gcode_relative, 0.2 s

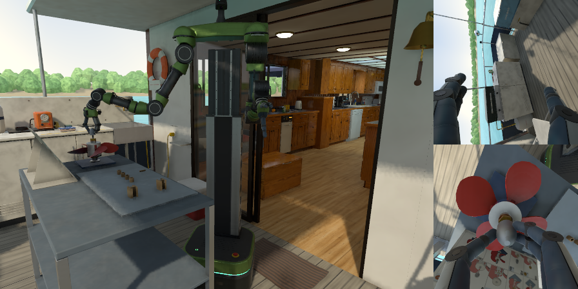R 278 -773 211, 2 2 -100, 3 100 3, 24, tips 0 -21 145, 12 19 146, -12 21 147. L 495 312 332, 91 20 -37, -36 -8 -93, 126, tips 0 75 145, 12 -74 147, -12 -74 147. Base. Camera 1697 360 456, -96 -22 -20, -23 97 0

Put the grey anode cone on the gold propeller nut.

T1 G91 G1 X-0.3 Y0.1 Z-2.1 A0.0 B0.0 C0.0 S9.2
